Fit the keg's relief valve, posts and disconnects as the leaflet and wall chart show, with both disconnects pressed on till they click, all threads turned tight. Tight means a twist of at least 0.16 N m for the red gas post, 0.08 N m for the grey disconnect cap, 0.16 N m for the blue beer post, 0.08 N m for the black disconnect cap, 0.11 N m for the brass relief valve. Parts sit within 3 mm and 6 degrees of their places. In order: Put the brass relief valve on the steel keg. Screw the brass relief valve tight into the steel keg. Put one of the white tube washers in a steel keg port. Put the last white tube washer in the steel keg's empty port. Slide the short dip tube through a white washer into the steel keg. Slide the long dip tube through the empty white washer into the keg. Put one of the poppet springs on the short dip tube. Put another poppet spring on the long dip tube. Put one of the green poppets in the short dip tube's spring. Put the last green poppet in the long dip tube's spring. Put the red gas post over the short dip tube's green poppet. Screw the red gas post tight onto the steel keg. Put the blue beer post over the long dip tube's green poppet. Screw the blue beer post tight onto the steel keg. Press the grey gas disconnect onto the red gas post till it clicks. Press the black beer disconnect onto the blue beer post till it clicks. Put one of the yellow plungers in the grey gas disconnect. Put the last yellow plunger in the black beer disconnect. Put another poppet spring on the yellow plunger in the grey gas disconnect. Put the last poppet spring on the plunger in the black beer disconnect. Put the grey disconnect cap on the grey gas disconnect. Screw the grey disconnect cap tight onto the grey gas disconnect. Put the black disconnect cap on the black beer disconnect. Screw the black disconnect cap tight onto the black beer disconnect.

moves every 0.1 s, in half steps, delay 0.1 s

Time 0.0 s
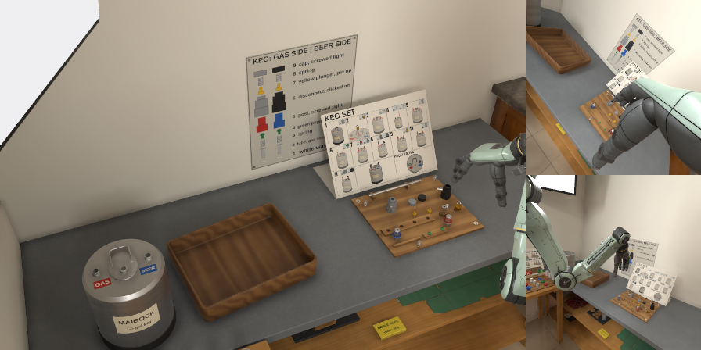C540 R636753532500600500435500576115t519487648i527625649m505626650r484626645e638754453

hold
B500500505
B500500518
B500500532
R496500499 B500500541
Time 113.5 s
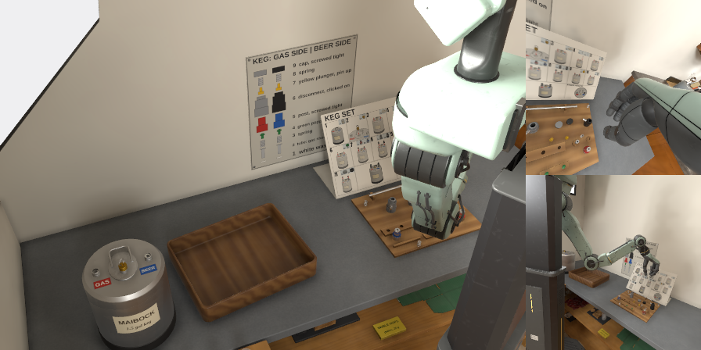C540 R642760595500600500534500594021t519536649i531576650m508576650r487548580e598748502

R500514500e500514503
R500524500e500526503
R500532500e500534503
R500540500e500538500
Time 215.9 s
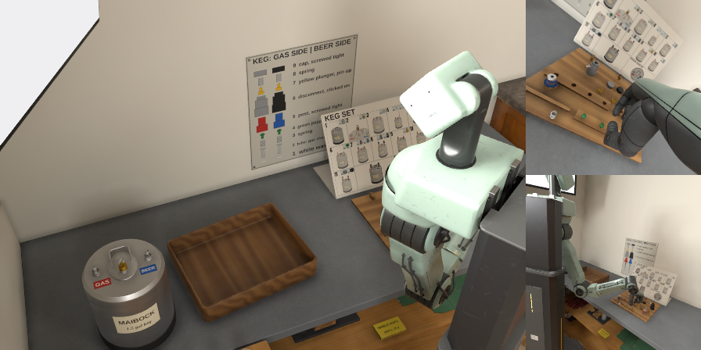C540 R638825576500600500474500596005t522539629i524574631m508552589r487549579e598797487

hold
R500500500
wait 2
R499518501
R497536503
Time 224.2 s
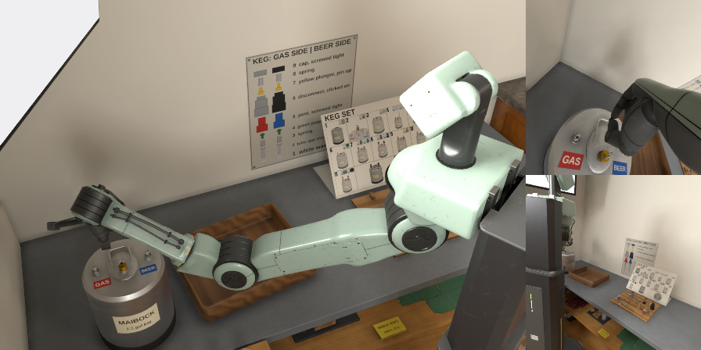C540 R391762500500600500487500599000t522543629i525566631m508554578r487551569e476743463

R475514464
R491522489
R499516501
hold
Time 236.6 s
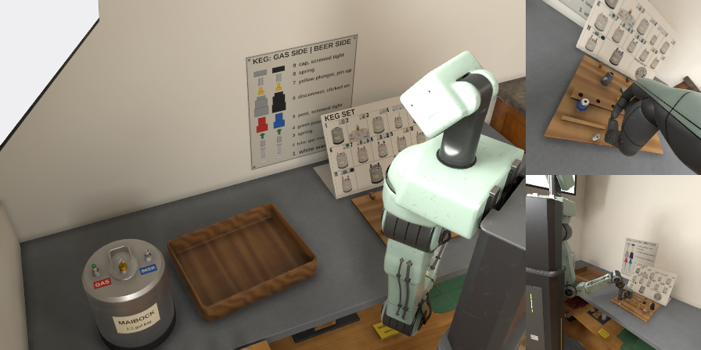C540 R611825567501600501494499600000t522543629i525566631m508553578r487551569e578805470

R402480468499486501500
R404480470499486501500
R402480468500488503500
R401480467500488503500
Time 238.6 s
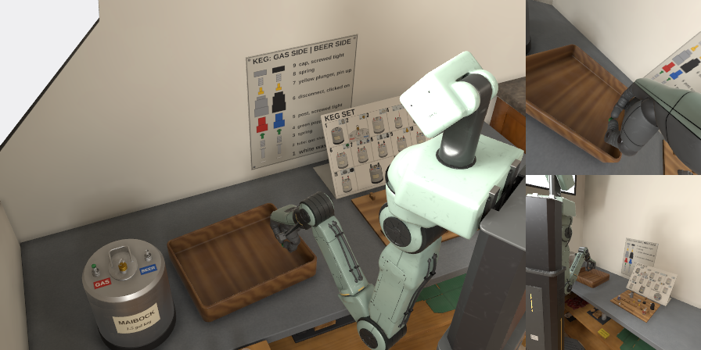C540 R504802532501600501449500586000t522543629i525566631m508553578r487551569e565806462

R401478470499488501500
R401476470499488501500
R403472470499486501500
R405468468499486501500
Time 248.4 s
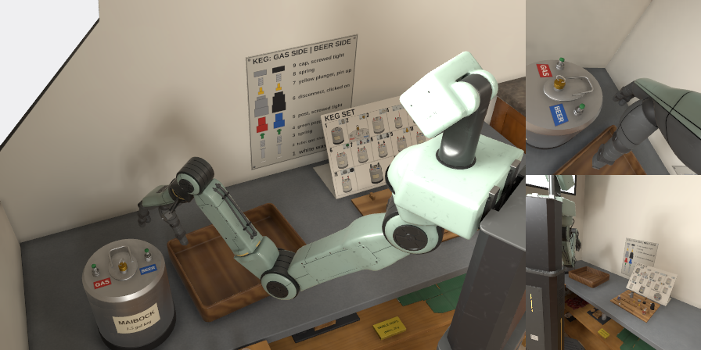C540 R427769520500600501418500557113t520491648i530622650m509624650r487549579e506778485

R562500580499498499500t500511500i500490500m500490500
R565500586t500511500i500490500m500490500
R565500586t500511500i500490500m500490500
R568502583500500500500t500511500i500490500m500489500
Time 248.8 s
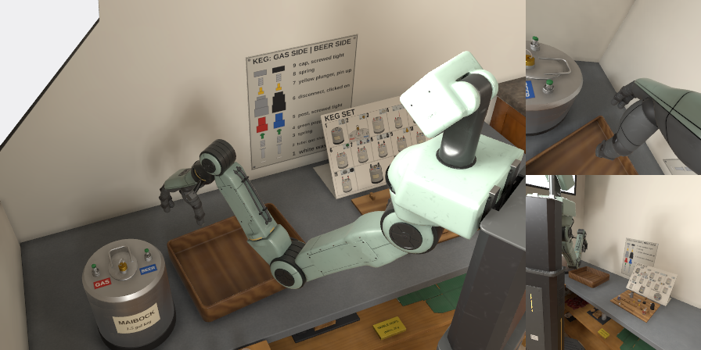C540 R441769538500600500417500556086t520505649i530608650m508611649r487549579e514779496

R569502581t500511500i500489500m500489500
R572504578t500510500i501489500m500489500
R575506575500498500500t500510500i501489500m500489500
R580508572t500509500i500489500m500489500
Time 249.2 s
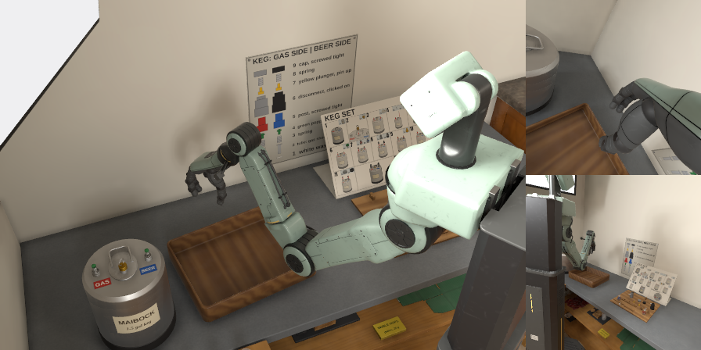C540 R455770554500600500417500556062t520517649i531596650m508599650r487549579e521780504

R584512568t500509500i500493500m500489500
R587514562501500499500t500503500i500495500m500495500
R589516556t500502500i500496500m500495500
R592520550t500499500i500499500m499500500
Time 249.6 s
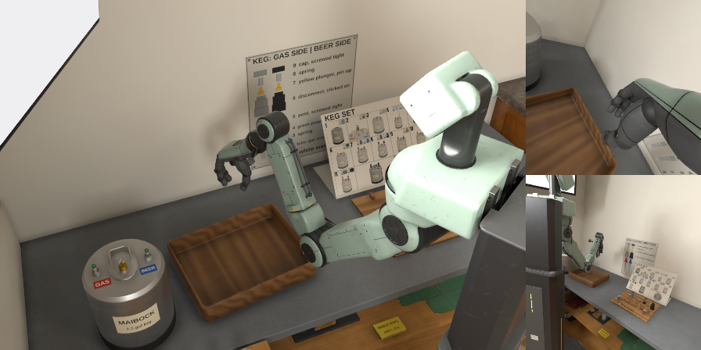C540 R474772569500600500417500555040t520527649i531586650m508586650r487549579e532781511

R592522548500498500500t500504499i500498499m500498499r500500499
R593522546t500501500i500499500m500499500r500500501
R596522543m500500501
R596522543t500503500i500498500m500499500r500500499
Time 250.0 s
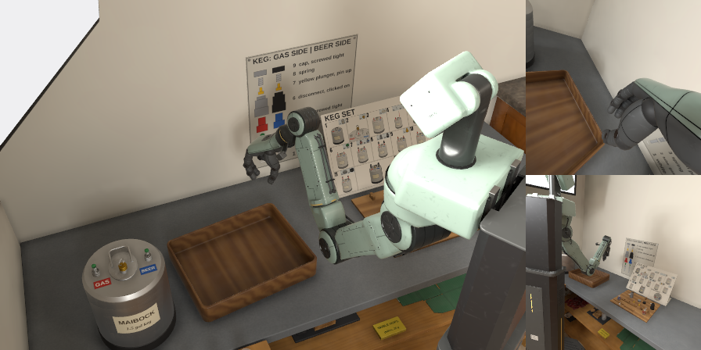C540 R495777580500600500416500554036t520529648i531583650m508584649r487549579e545783515

R594524545t500501500i500499500m500499500r499500500
R594524545t500502500i500499500r500500499
R594522545t500499500i500501500r500500501
R594522545501498499500m500499500
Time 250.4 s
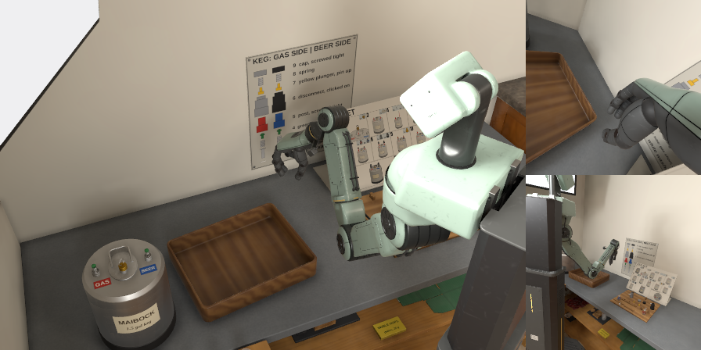C540 R519783591500600500416500554033t520530649i531582650m508583650r486548579e560784518

R596522543
R597522539
R598522534
R601524526
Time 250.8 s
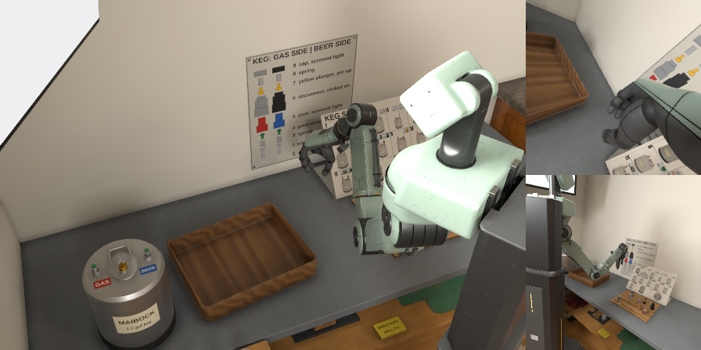C540 R538787600500600500415500553034t520529649i531582650m508583650r487549580e568783520

R602524519500498500500
R603522512
R604522504
R605522497
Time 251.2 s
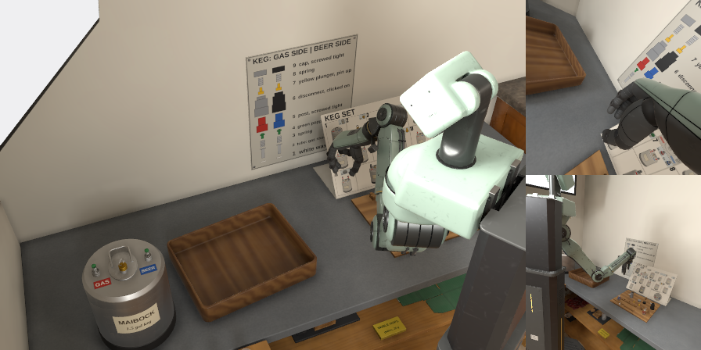C540 R561792604499600500415499552034t520529649i531583650m508582650r487549580e579782521

R604522492
R603522485500498497500
R602522482
R602522482
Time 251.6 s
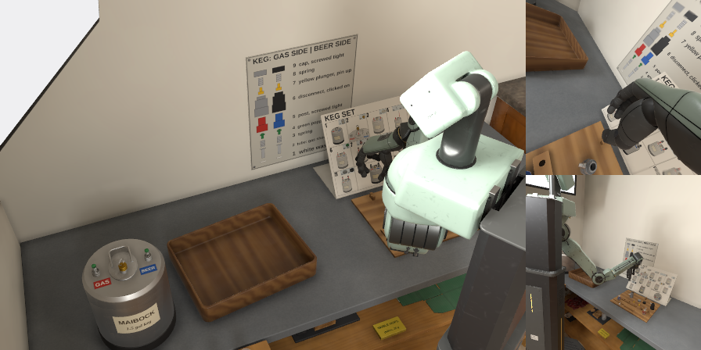C540 R584798602500600500414500552034t520529649i531583650m508582650r487549580e590781519

R604522480
R604522480
R604522480500498500500
R601522480
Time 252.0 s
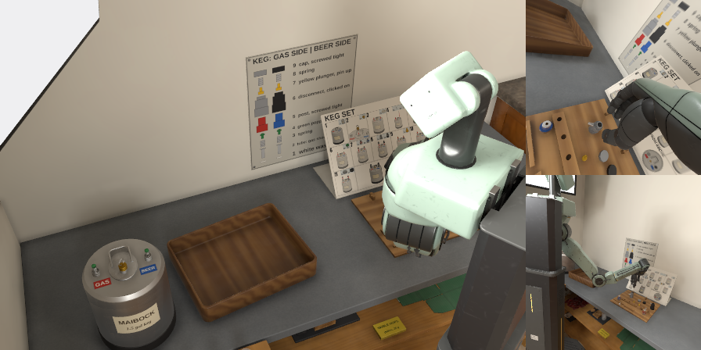C540 R610803598500600500414500551034t520529649i531583650m508582650r487549580e604779516

R601520480
R602520482
R604520483
R604522480
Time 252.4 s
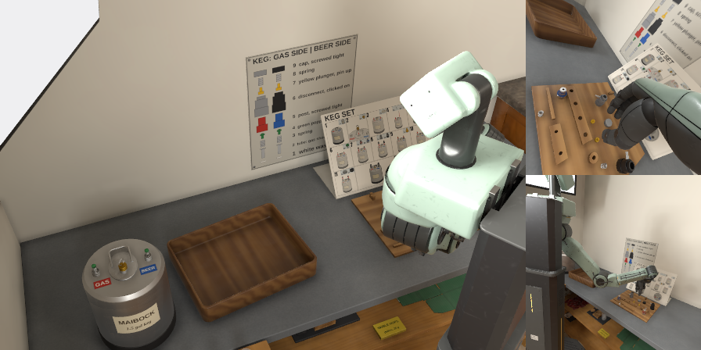C540 R630808594499600500414499551034t520529649i531583650m508582650r487549580e612775516

R599524479500498497500
R581532484
R559542488
R532540494
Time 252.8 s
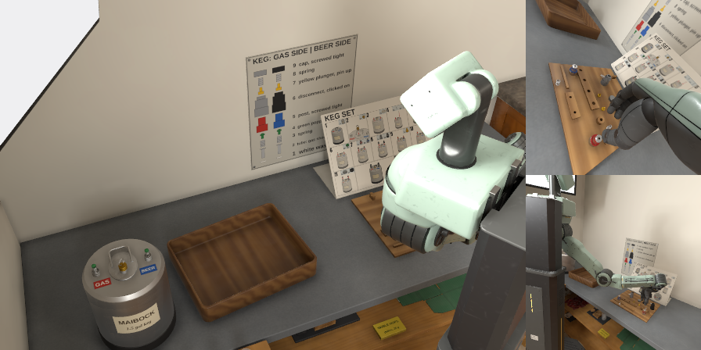C540 R652814590499600500413499550034t520529649i531583650m508582650r487549580e624766516

R508530500
R499516501t500501500
hold
hold
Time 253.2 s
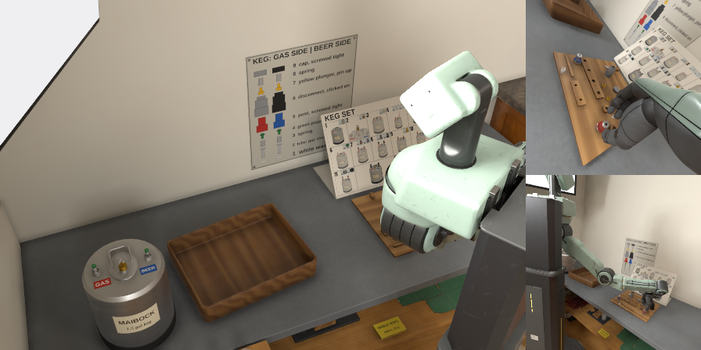C540 R656821589500600500413500550034t520529649i531583650m508582650r487549580e627764516

hold
hold
R497518500
R496538502
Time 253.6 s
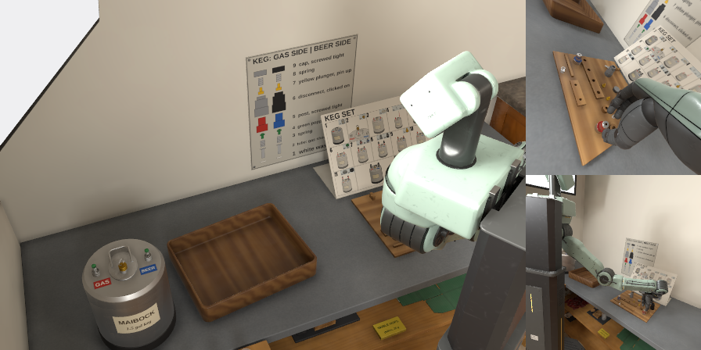C540 R656821589500600500413500550034t520530649i531583650m508582650r487549580e626764516

R496544502
R497538503
R499530501
R500518500
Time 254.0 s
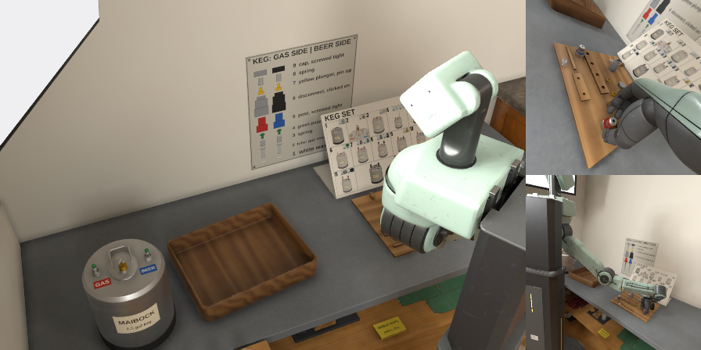C540 R655830590500600500413500550034t520530649i531583650m508582650r487549580e626764516

R500508500
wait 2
Rt500501500i500499500m500499500
Rt500504500i500496500m500496500
Ri500496500m500496500
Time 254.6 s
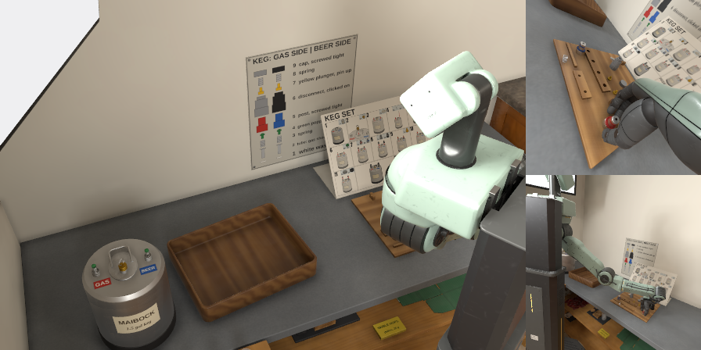C540 R655832590500600500413500550031t520531649i531581650m508581650r487549580e626764516

Rt500504500i500495500m500496500
Rt500504500i500495500m500496500
Rt499504500i500495500m500496500
Rt499500500i500495500m500496500
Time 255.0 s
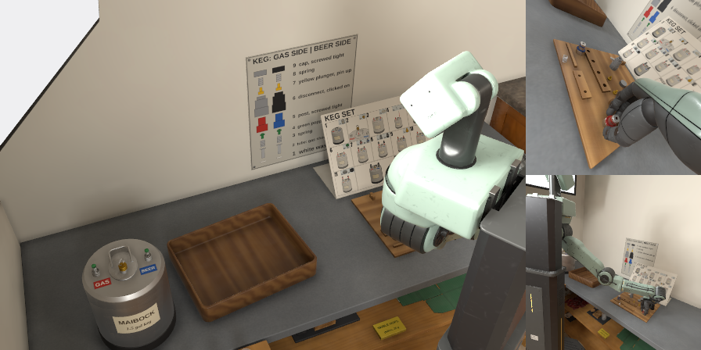C540 R655832590500600500413500550022t520535649i531576650m508576650r487549580e626764516

Rt500499500i500501500m500495500
Rt500499500m500495500
Rt501507498i499497499m500500499r500500499
Rt501512497i499493498m500499498r500500496
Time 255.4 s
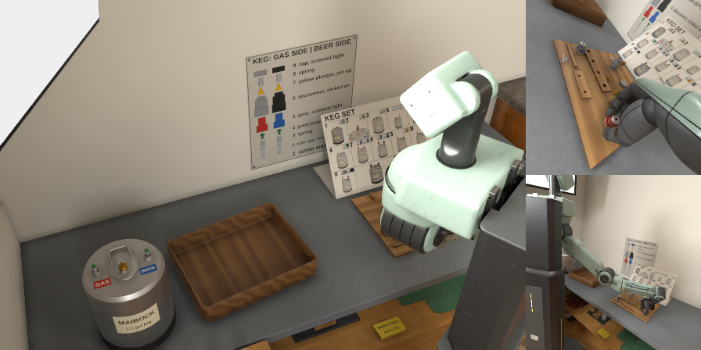C540 R655832590500600500413500550022t519533649i531576650m508572650r487549580e626764516

Rt500509498i499495499m500500499
Rm500497499r500500496
Rt501509498i499495499r500500497
Rt502510498i499494499m500496499r500500497
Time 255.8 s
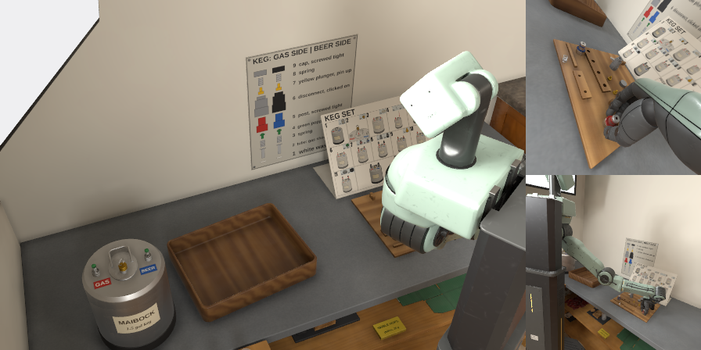C540 R655832590500600500413500550019t519536648i531574650m508574649r487549575e626764516

Rr500501497
Ri499494498m500496498r500501497
Rt501510497r500501497
R500496500t501511497r500501497
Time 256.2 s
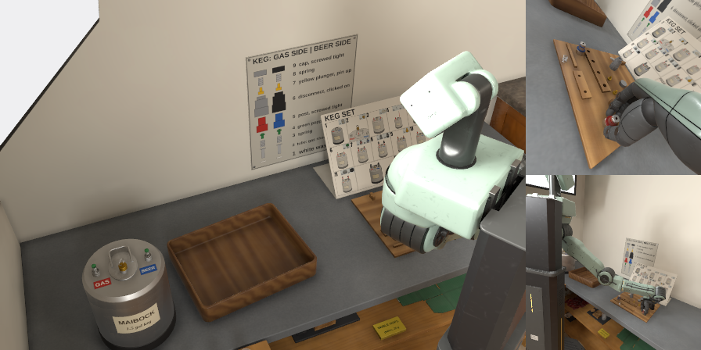C540 R655832590500600500413500550018t519536648i531574650m508573649r487550571e626764516

R499490499i499494498r500501497
R494472500i499493498r500501498
R485456505m499495498r500501499
R453454517500494500500t502512497r500501499
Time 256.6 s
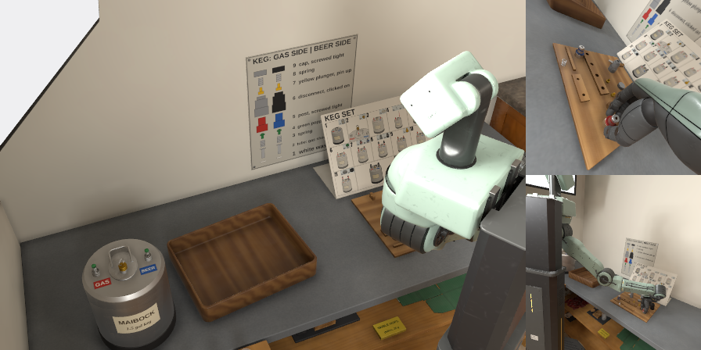C540 R654828590500600500413500550018t519536648i531574650m508574649r486551568e626765516

R418462526499490501500t502513497i499492498
R403468531499488501500
R401470532500488500500
R402472531499488501500
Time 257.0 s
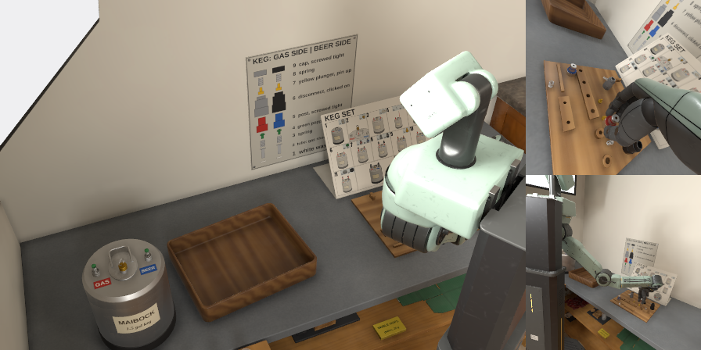C540 R637819596500600500410500543018t519537648i531574650m508573649r486552567e617770518

R402472531499488501500
R403474531500488500500
R400474531500490500500
R401472532500490503500
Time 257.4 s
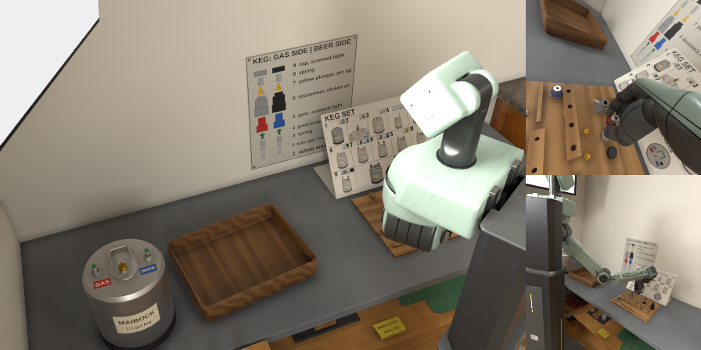C540 R615813603501600500406501535018t519537648i531574650m508573649r486552567e607773522

R403472531500488503500
R403470531500488500500
R401472532500488500500
R401472532500488503500
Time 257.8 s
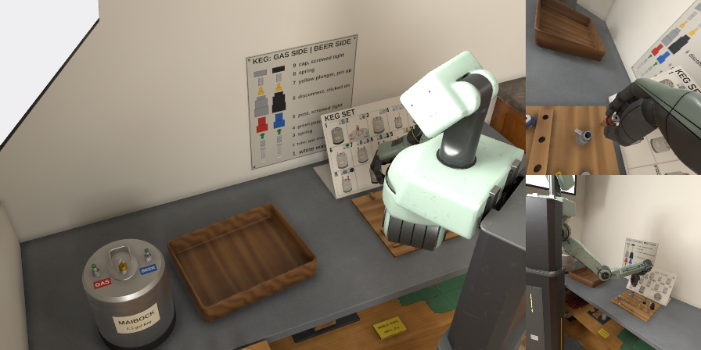C540 R590806611501600500403501525018t519537648i531574650m508573649r486552567e594770529

R403472531500490503500
R403470531501490501500
R403472531501488501500
R403472531500488500500
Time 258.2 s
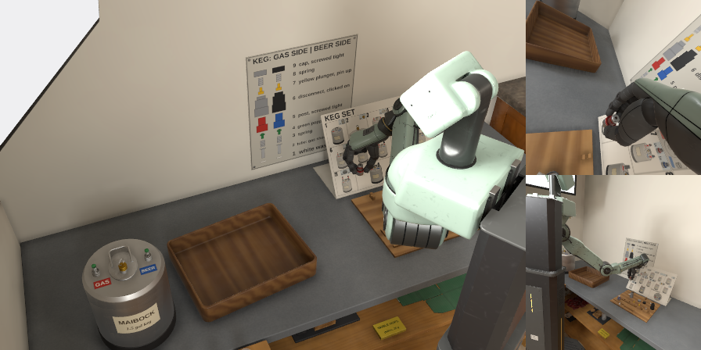C540 R567800618500600500401500517018t519537648i531574650m508573649r486552567e584765536

R401472529500488500500
R401470524501488501500
R399470517501490501500
R398470505501490501500
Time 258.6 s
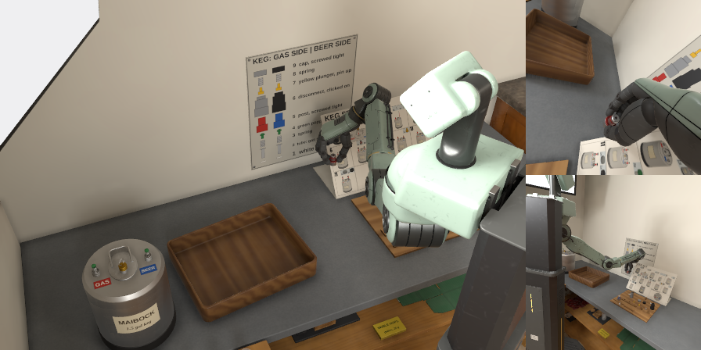C540 R548794623501600500400501509018t519537648i531574650m508573649r486552567e576758542

R398470497501488501500
R399472487501488501500
R400470480501488501500
R402470468500488500500i498491497m500496499
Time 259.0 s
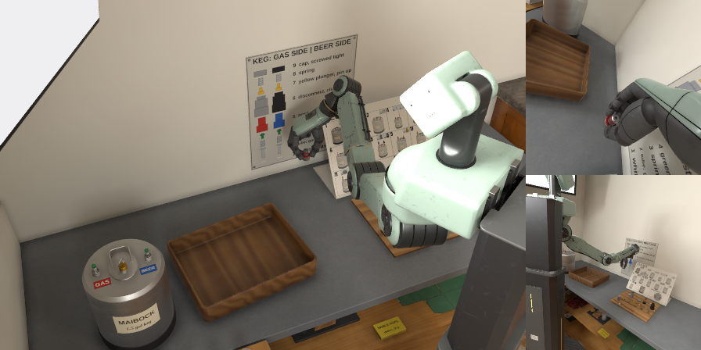C540 R525788622500600500400500500018t519537648i531574650m508573649r486552567e564754544

R406472461499488501500
R407474454499488501500
R408474452500488500500
R410474451500488500500
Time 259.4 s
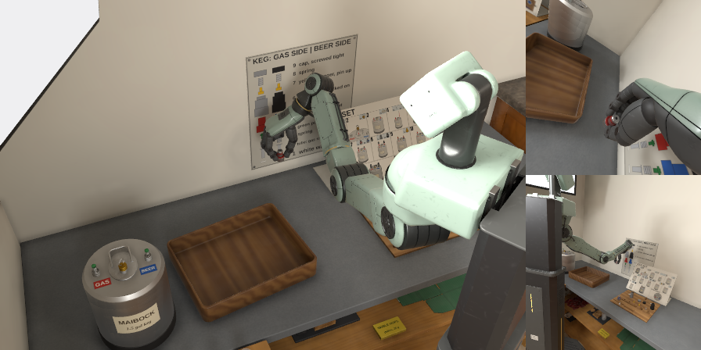C540 R501781611501600500401501489018t519537648i531574650m508573649r486552567e549755542

R410472451499488501500
R410472451499488501500
R410474451500490500500
R410474451500490500500
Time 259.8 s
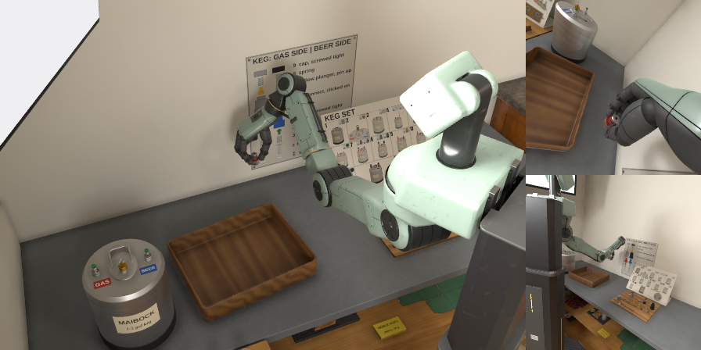C540 R483776602501600500402501481018t519537648i531574650m508573649r486552567e541754540

R410474451499488501500
R407474451499488501500
R408474453499488501500
R410472451501488501500
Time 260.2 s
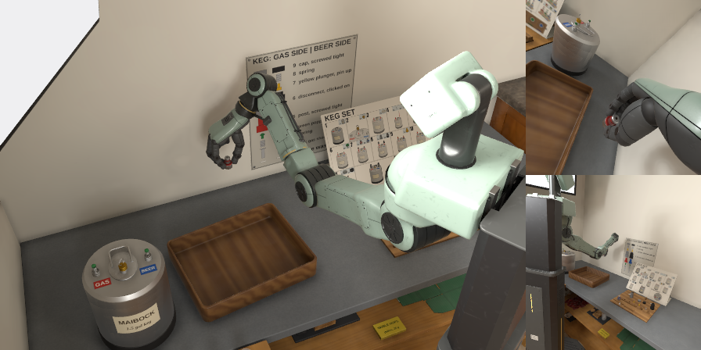C540 R463770591501600500404501473018t519537648i531574650m508573649r486552567e528751536

R410472451501490501500
R408472450499490501500
R410474451499488501500
R411474450501488501500
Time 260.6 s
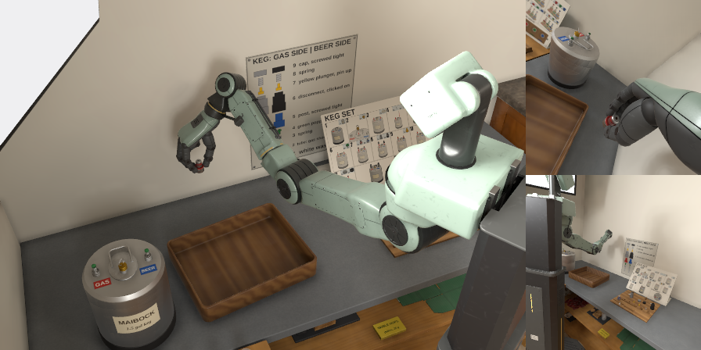C540 R442764580501600499407500464018t519537648i531574650m508573649r486552567e516743533

R413474444501488501500
R417478436501488501500
R421480432500488503500
R428484425499488501500
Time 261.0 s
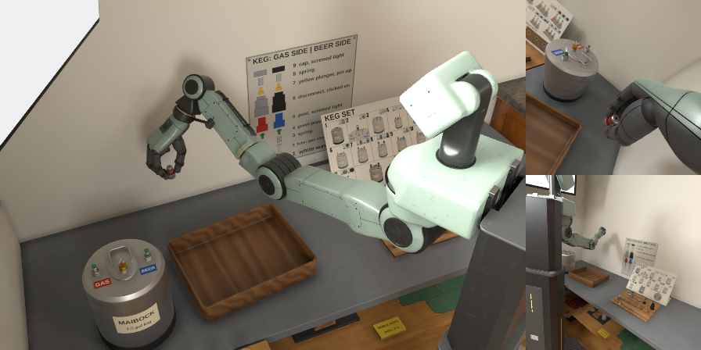C540 R421759564500600500411500454018t519537648i531574650m508573649r486552567e501732526

R433486419500490500500
R439490413501488501500
R446494408500488503500
R454498405499488501500
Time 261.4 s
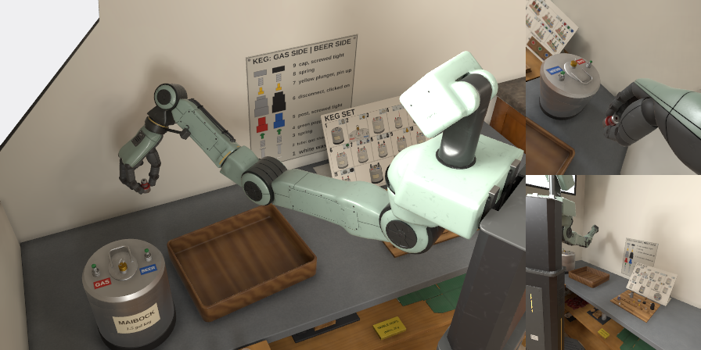C540 R407757545500600500416500447018t519537648i531574650m508573649r486552567e492731516

R458498403500488500500
R459500402500490500500
R459500402499490501500
R459500402499488501500
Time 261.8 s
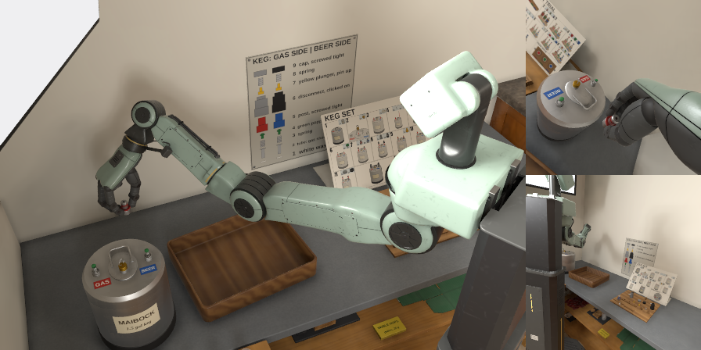C540 R399757526500600501420501440018t519537648i531574650m508573649r486552567e487734508

R459498402499488499500
R459498402499488499500
R459498404499488501500
R463500413499490501500
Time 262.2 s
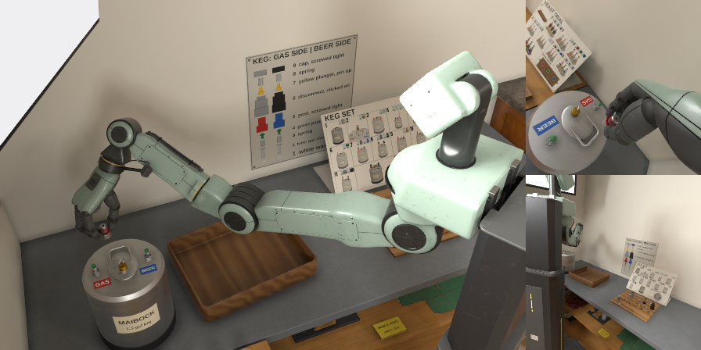C540 R389756504501600500426501433018t519537648i531574650m508573649r486552567e481733497

R469504427500492500500
R482514457
R495520488
R501516501499500501500
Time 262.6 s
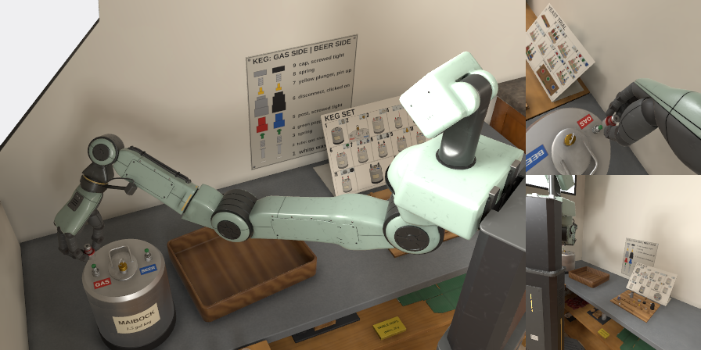C540 R384759490501600500429501430018t519537648i531574650m508573649r486552567e477731489

hold
hold
hold
hold
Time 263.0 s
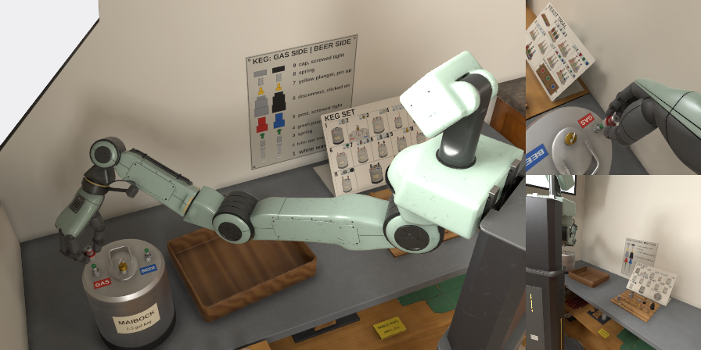C540 R384760491500600500429500429018t519537648i531574650m508573649r486552567e477732489

hold
hold
R501516499
R501534496
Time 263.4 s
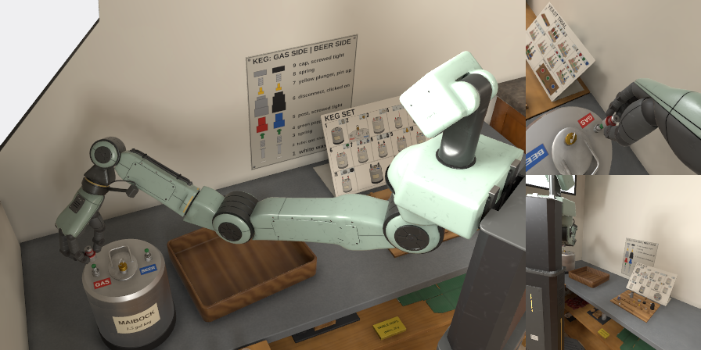C540 R384761491500600500429500430018t519537648i531574650m508573649r486552567e478733489

R500540497
R500532500
R501524501
R501516501
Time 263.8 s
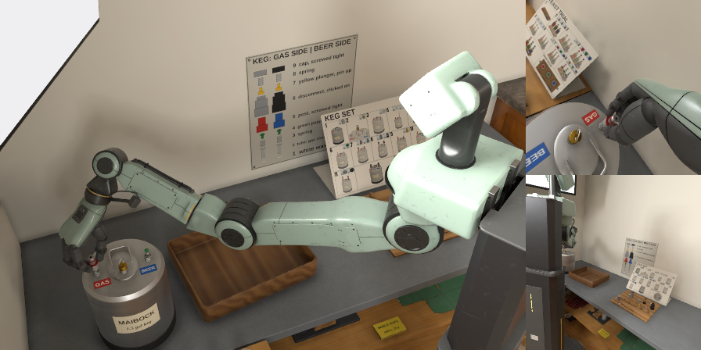C540 R384768490501600500429500430018t519537648i531574650m508573649r486552567e479737488

R500508500
R501506499
R501504499
R501504499
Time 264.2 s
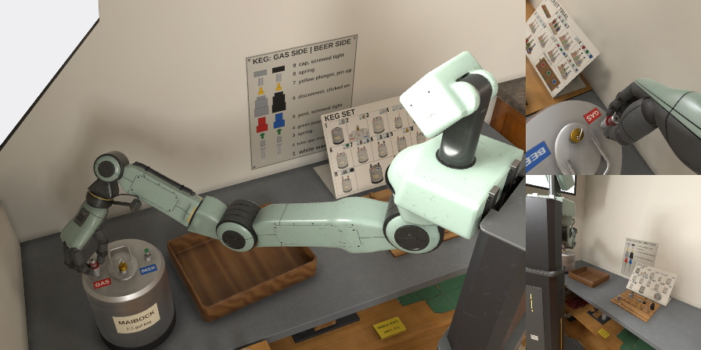C540 R384770490500600500429500430018t519537648i531574650m508573649r486552567e479738488

R501504499
R500506500
R500504500
R500502500
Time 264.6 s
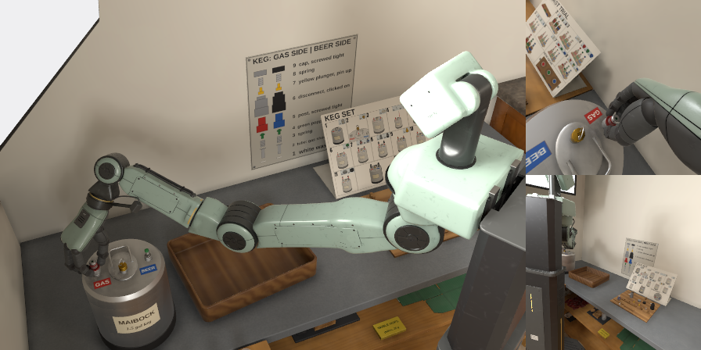C540 R384772490500600500429500430018t519537648i531574650m508573649r486552567e479739488

hold
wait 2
R500502500
R500506500
R501508501
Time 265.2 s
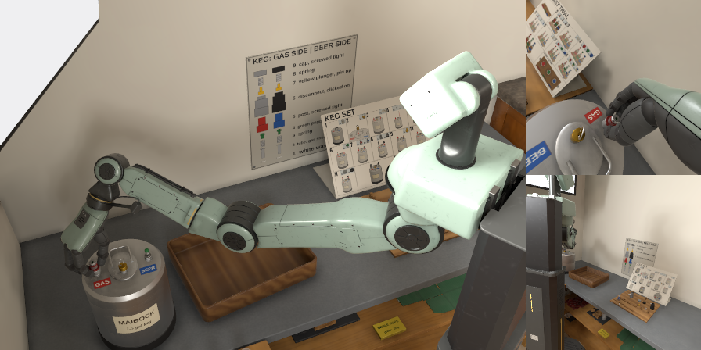C540 R384772490500600500429500430018t519537648i531574650m508573649r486552567e479739488

R500506500i499490497
R500504500
R501506501500504500500
R501506501500522500500
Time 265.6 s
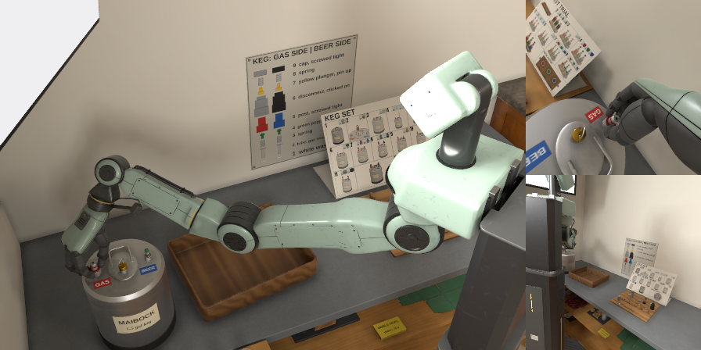C540 R384773490500600500429500430018t519537648i531574650m508573649r486552567e480740488

R500504500500542500500
R500504500500550500500
R500504500501554499500
R500506500501564499500
